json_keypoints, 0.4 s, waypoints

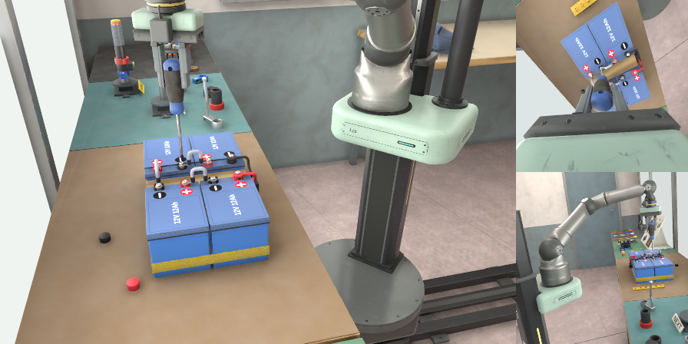R 579 -191 1051, 0 0 -100, -42 91 0, 31. Camera 1133 392 1312, -70 -51 -50, -58 81 -1
{"arm": {"points": [578.8, -190.7, 1171.0, 589.8, -214.0, 1051.0, 568.2, -167.3, 1051.0]}}

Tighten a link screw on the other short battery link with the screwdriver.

{"arm": {"points": [579.9, -191.3, 1170.8, 589.9, -193.9, 1050.8, 569.3, -189.9, 1050.8]}}
